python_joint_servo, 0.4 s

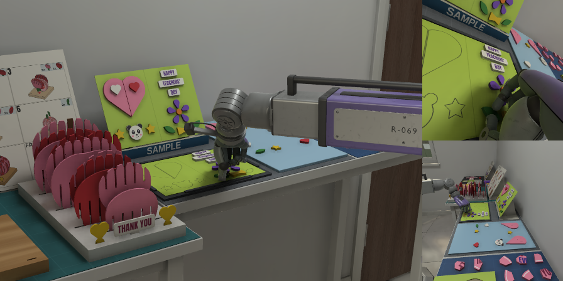R joints -13 86 77 -36 -73 74, 671 42 -2, 0 0 -100, 59 -81 1, 0, tips 18 36 104, 19 59 103, 7 33 75, -8 30 68, -17 31 60. Torso joints 546. Base. Camera -221 1232 601, 58 -75 -33, -78 -62 2
arm.servo_j([-0.223, 1.502, 0.077, -0.622, -1.272, 1.284])
arm.gripper.move(0.000)
arm.move_thumb(0.018, 0.036, 0.104)
arm.move_index(0.019, 0.059, 0.103)
arm.move_middle(0.007, 0.033, 0.075)
arm.move_ring(-0.008, 0.030, 0.068)
arm.move_little(-0.017, 0.031, 0.060)
torso.move(0.546)
base.move(0.000, 0.000, 0.000)

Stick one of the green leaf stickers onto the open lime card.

arm.servo_j([-0.214, 1.527, 0.074, -0.612, -1.281, 1.248])
arm.move_thumb(0.018, 0.031, 0.105)
arm.move_index(0.018, 0.064, 0.104)
arm.move_middle(0.007, 0.033, 0.077)
arm.move_ring(-0.009, 0.029, 0.071)
arm.move_little(-0.017, 0.031, 0.061)
